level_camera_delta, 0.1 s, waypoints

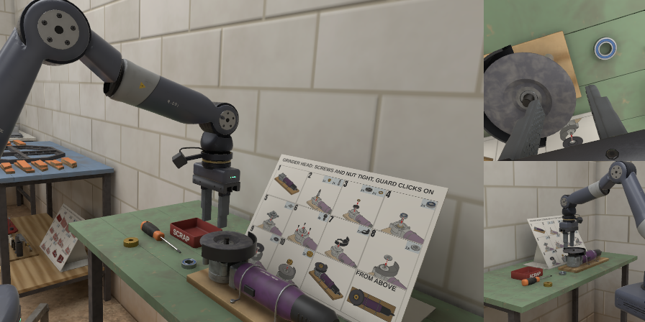R -46 272 784, 1 100 0, -68 0 74, 46. Camera 411, 1 17 98, 100 -6 0

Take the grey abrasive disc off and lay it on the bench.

R502499499500500500500
